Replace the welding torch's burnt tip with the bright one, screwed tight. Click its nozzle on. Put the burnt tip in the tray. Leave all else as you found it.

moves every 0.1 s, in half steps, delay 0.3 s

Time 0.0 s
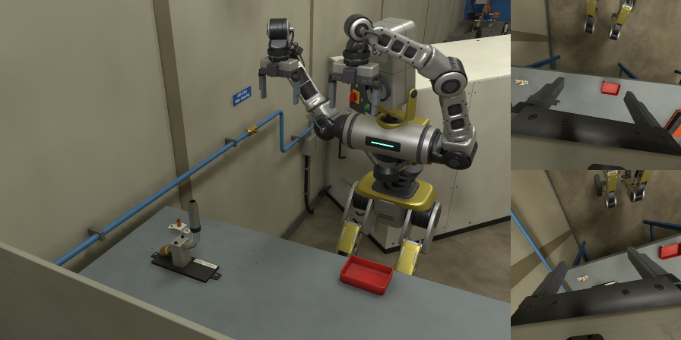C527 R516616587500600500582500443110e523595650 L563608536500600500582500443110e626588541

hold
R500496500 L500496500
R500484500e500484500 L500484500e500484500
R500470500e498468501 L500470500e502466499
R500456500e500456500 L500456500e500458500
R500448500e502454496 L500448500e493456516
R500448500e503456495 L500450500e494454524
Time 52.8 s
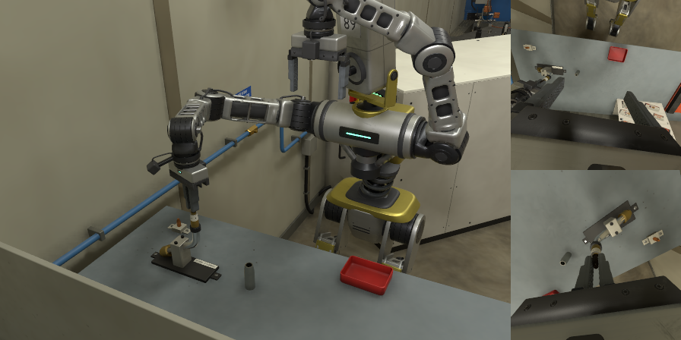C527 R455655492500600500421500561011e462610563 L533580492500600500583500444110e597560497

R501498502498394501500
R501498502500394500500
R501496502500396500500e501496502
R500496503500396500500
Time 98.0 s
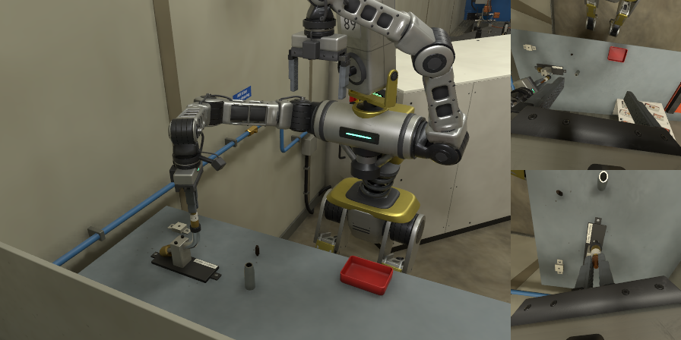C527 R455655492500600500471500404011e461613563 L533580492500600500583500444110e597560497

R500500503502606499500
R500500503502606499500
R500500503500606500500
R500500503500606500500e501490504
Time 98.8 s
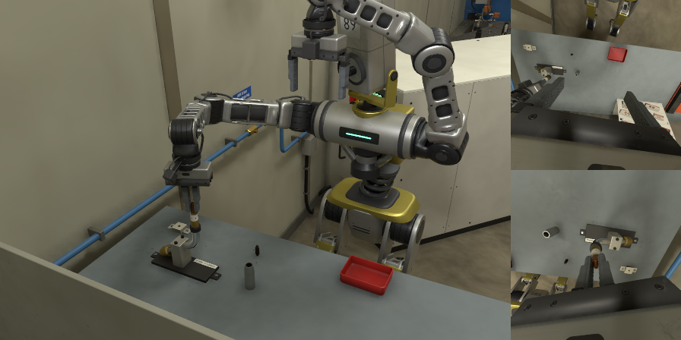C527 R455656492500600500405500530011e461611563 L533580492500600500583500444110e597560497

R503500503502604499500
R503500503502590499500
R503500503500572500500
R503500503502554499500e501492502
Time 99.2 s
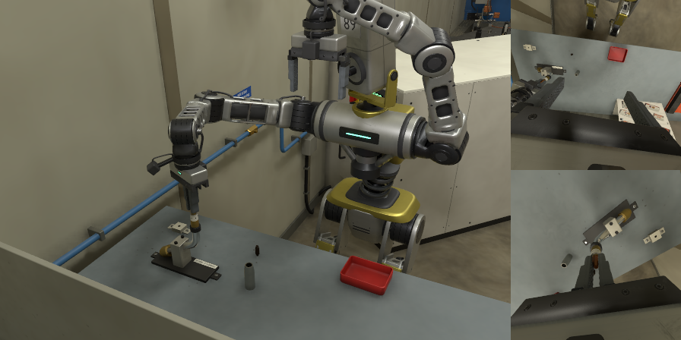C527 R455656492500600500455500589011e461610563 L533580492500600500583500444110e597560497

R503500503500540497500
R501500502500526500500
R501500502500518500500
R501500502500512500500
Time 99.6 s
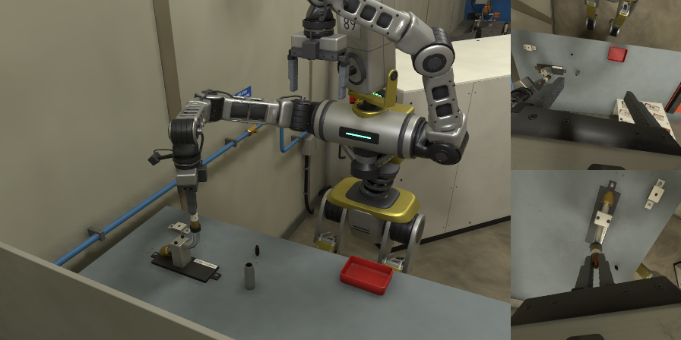C527 R455656492500600500502500600011e462609563 L533580492500600500583500444110e597560497

R501500502500510500500
R501500502500510500500
R501500502502510499500
hold
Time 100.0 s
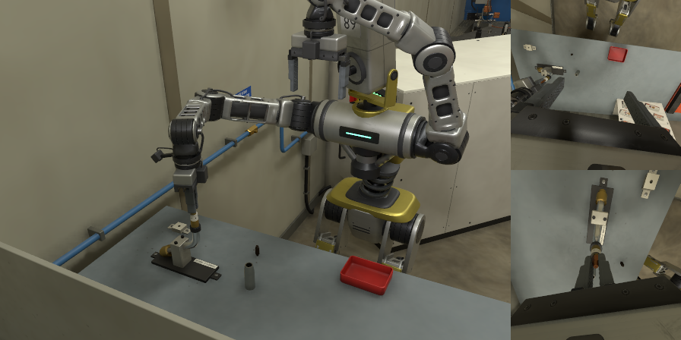C527 R455656492500600500513500599011e462609563 L533580492500600500583500444110e597560497

R501500502500504500500
hold
hold
R500500503500502500540
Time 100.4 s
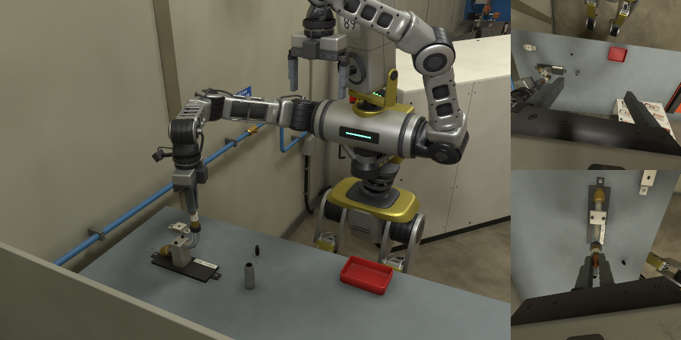C527 R455656492500600500518500598012e462609563 L533580492500600500583500444110e597560497

R500500503500502500540
R500500500500500500531
hold
R502492499
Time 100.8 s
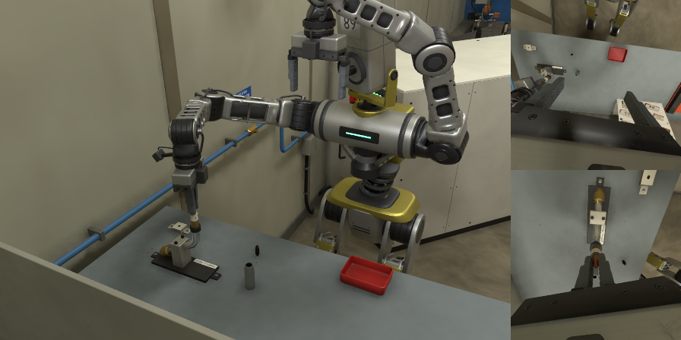C527 R455656492500600500519500598039e462609564 L533580492500600500583500444110e597560497

R500474500
R504450499500498500500
R513430494500492500500
R534430484500478500500
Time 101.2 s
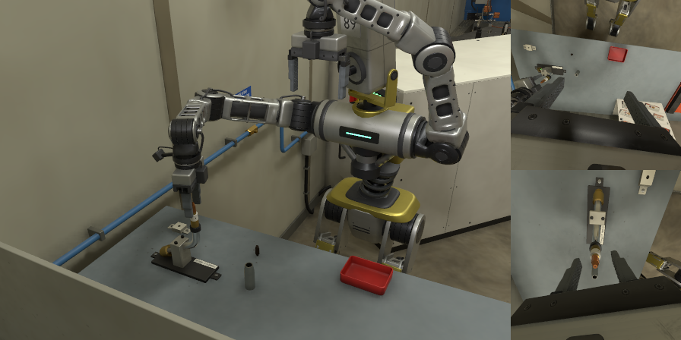C527 R455654492500600500519500598055e462608563 L533580492500600500583500444110e597560497

R564462470500458500500
R581502460500442500500
R581540460500434500500
R574564466500434500500
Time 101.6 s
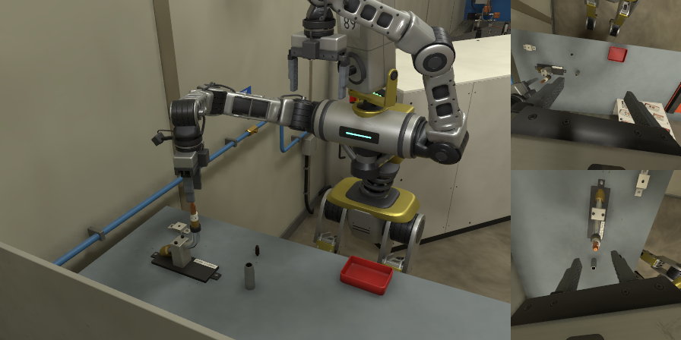C527 R460641490500600500507500600055e465603559 L533580492500600500583500444110e597560497

R564578470500436500500e505526472
R558584472500436500500
R556588473500436500500
R550588476499438498500
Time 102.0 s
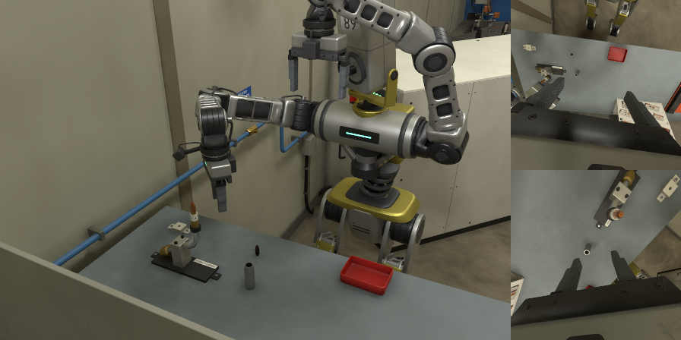C527 R477651482500600500460500591055e466607551 L533580492500600500583500444110e597560497

R534588484499442498500
R519582492500448500500
R507564496500462500500
R502542499500476500500
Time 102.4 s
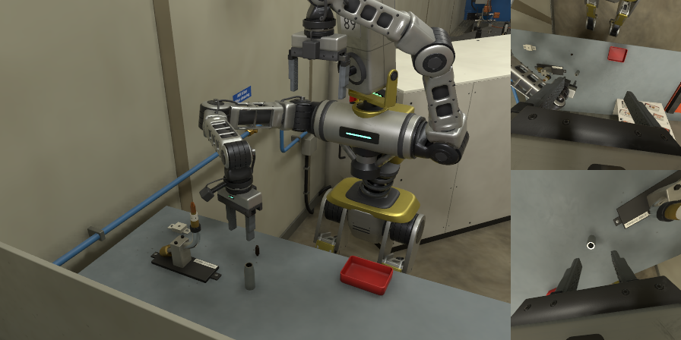C527 R488670476500600500422500563055e468616545 L533580492500600500583500444110e597560497

R500522500500486500500
R500510500
R500502500499498498500
R500500500
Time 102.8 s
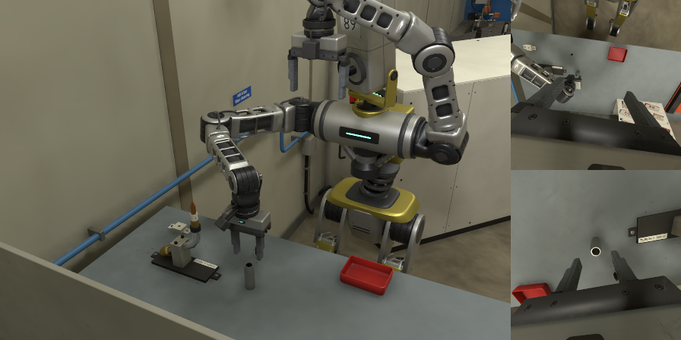C527 R490682476500600501409500541055e468621544 L533580492500600500583500444110e597560497

R500500500
hold
hold
R500516500
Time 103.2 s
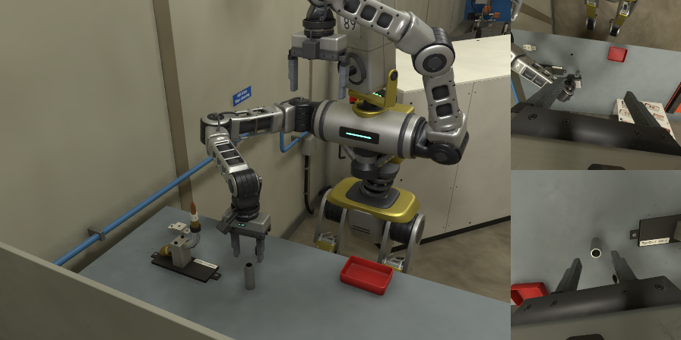C527 R490683475501600500408501539055e468621544 L533580492500600500583500444110e597560497

R500534500
R499546498
R499550498
R500550500
R501548502
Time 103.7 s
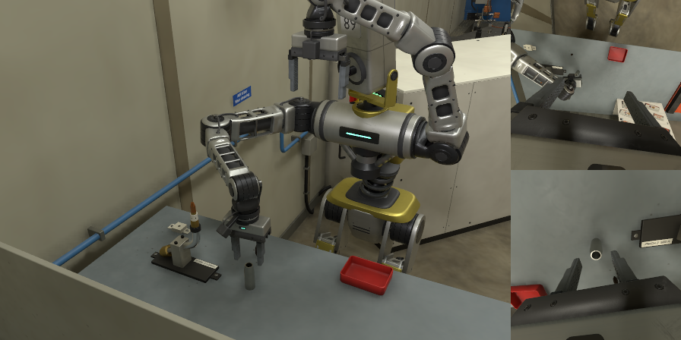C527 R490688475500600500408500539055e468624543 L533580492500600500583500444110e597560497

R500540500
R499532498
R500518500
hold
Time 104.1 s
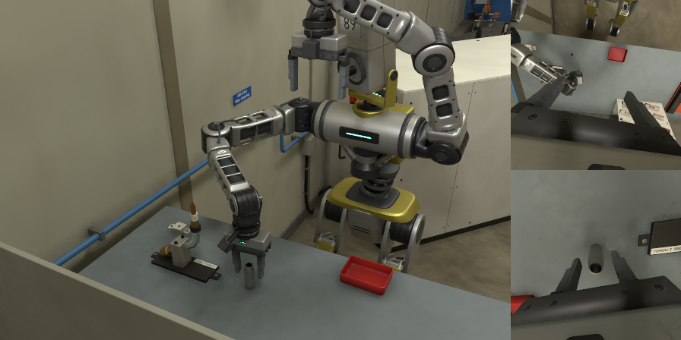C527 R490698475501600500408500539055e468629543 L533580492500600500583500444110e597560497

hold
hold
R500500500500500500460
R500500500500500500460
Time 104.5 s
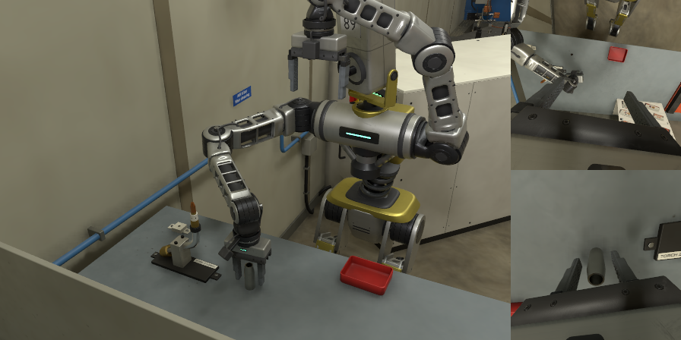C527 R490701475501600500408501539055e468630543 L533580492500600500583500444110e597560497

R500500500500500500460
R500500500500500500474
hold
hold
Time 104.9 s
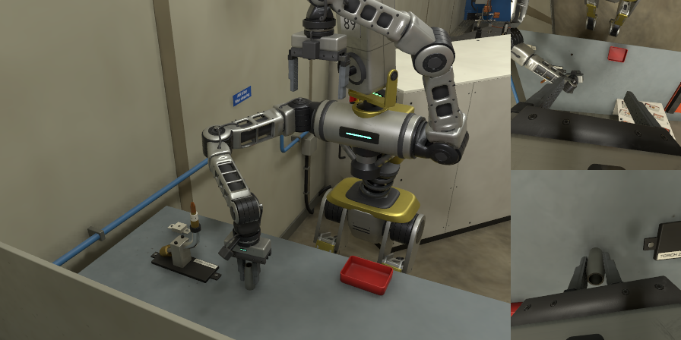C527 R490701475500600500408500539026e468630543 L533580492500600500583500444110e597560497

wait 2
R500480500
R500456500
R497430500e497460505
R494414502
R484404509
R473402515
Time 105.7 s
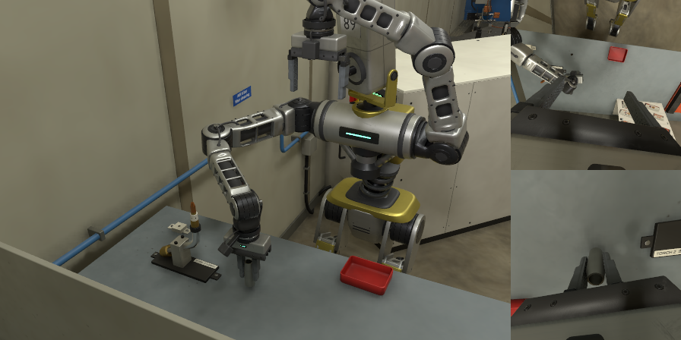C527 R490695475500600500408500539026e468626543 L533580492500600500583500444110e597560497

R463404518
R459406519
R456406519
R456408522
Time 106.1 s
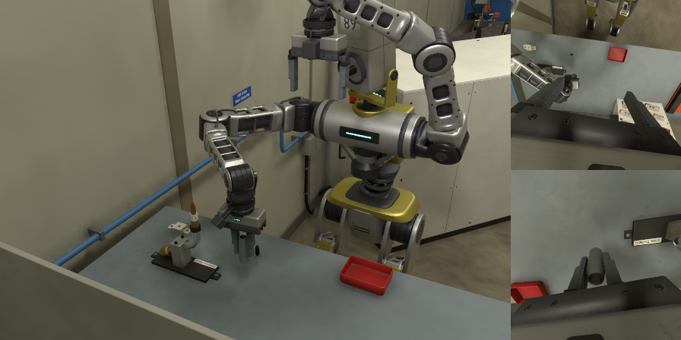C527 R486674478500600500408501539026e466616548 L533580492500600500583500444110e597560497

R456408522
R456408522
R454408520
R453414522e510458512
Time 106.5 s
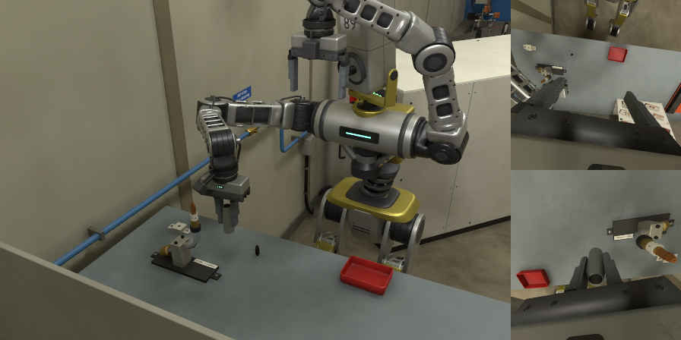C527 R476654482501600500408501539026e465609553 L533580492500600500583500444110e597560497

R444438527e507460520
R436466530e501476526
R444488527
R460498518
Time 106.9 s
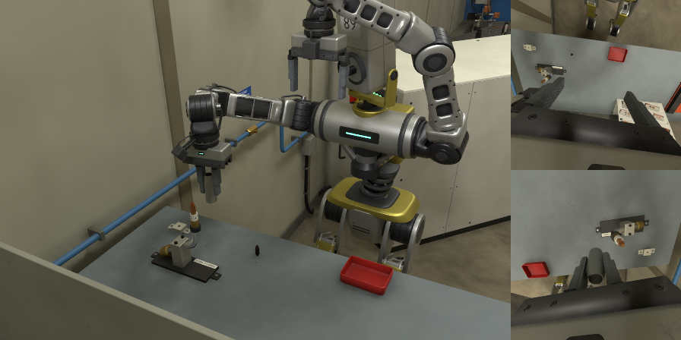C527 R466635487501600500408501539026e466600557 L533580492500600500583500444110e597560497

R481500508
hold
hold
hold
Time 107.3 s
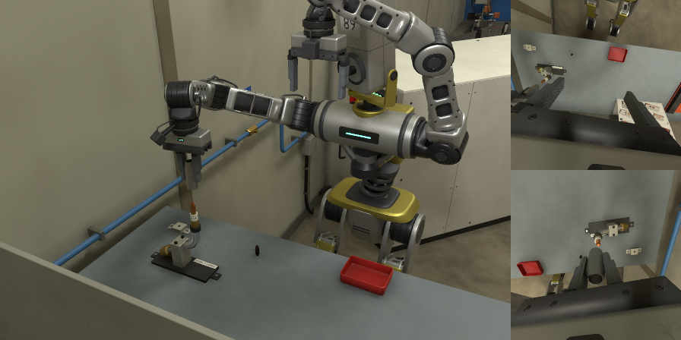C527 R455633492501600500408501539026e466600560 L533580492500600500583500444110e597560497

R502520499
R502540499
R500556500
R500562500
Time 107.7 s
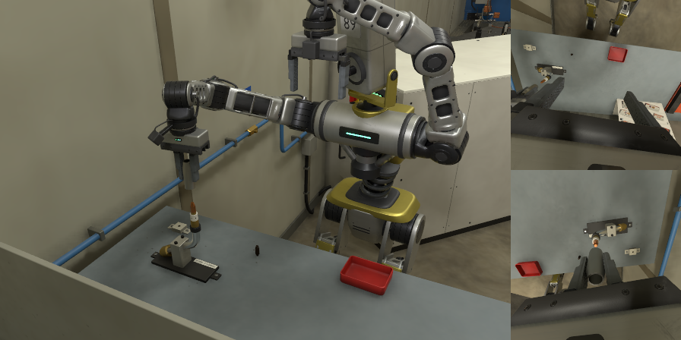C527 R455634492500600500408500539026e465601560 L533580492500600500583500444110e597560497

R500558500
R500548500
R500534500
R500524500
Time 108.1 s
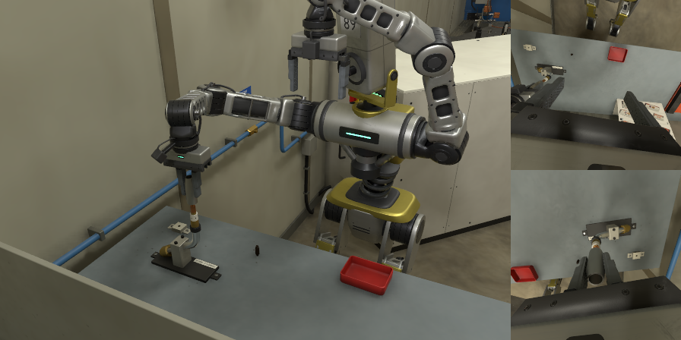C527 R455647492501600500408500539026e463606562 L533580492500600500583500444110e597560497

R501516502
R501514502
R500510500
hold
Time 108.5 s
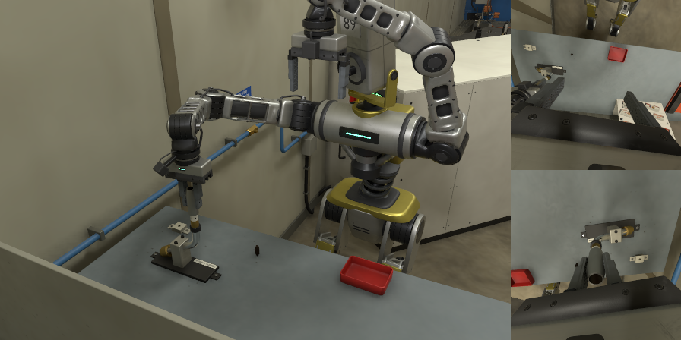C527 R455653492501600500408500539026e462609563 L533580492500600500583500444110e597560497

hold
hold
R500510500
R500522500
R500524500
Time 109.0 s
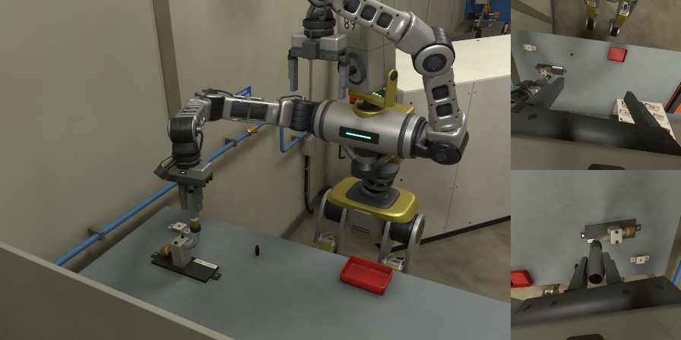C527 R455655492501600500408500539026e462609563 L533580492500600500583500444110e597560497

R500520500
R500518500
R500518500
R500520500
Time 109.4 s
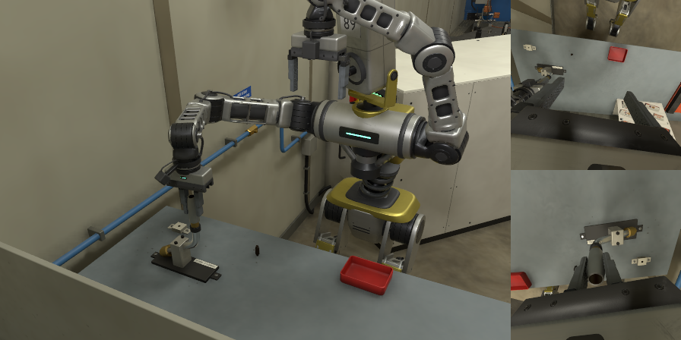C527 R455659492500600500408500539026e461611564 L533580492500600500583500444110e597560497

R500520500
R500524500
R500528500
hold
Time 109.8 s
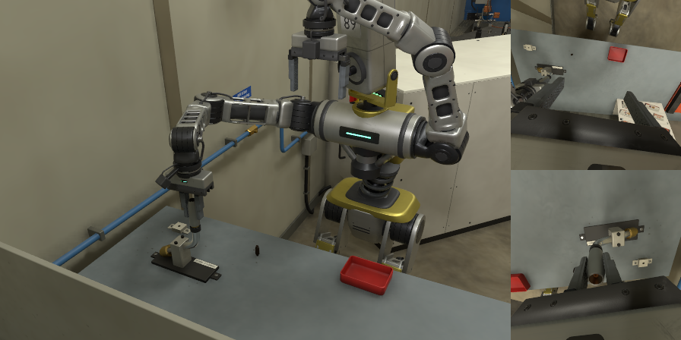C527 R455661492500600500408500539026e461612564 L534580492500600500583500444110e597560497

hold
R500512500
R500504500
R500498500
R500494500
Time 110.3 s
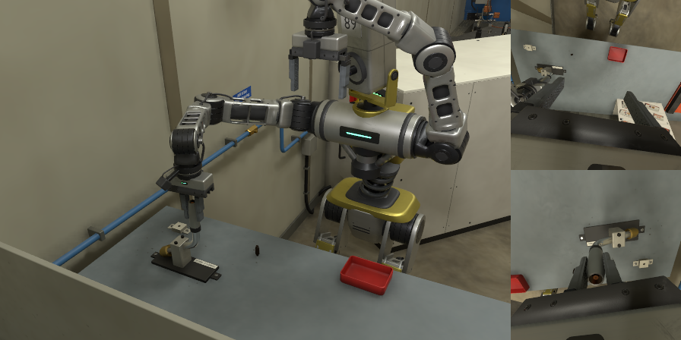C527 R455662492500600500408500539026e461613564 L534580492499600500583500444110e597560497

R500492500
hold
hold
R501498502
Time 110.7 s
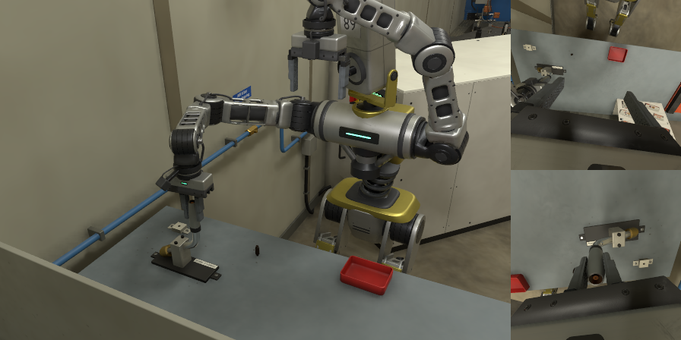C527 R455662492501600500408501539026e461613564 L533580492500600500583500444110e597560497

hold
hold
hold
R500498500
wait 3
R500498500500500500522
R500496500
R500494500
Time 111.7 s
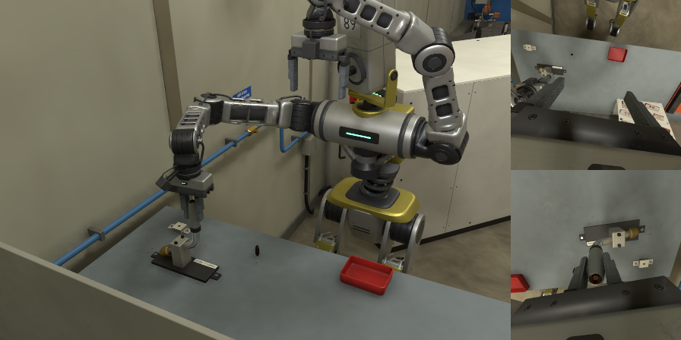C527 R455662492501600500408501539026e461613564 L533580492500600500583500444110e597560497

hold
hold
R501500502
R501494502
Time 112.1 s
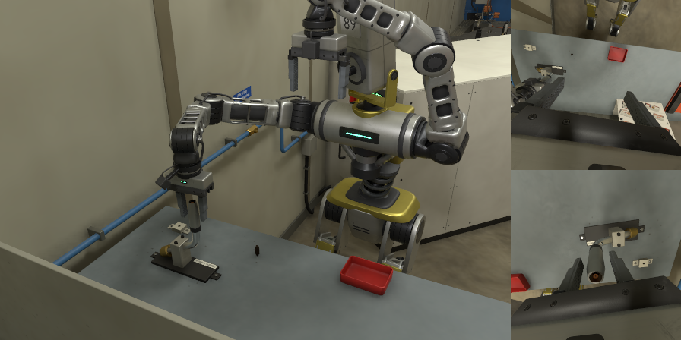C527 R455661492501600500408501539048e461612564 L533580492500600500583500444110e597560497

R500478500
R500460500
R500436500
R504420502501498502500
R522418508501496502500
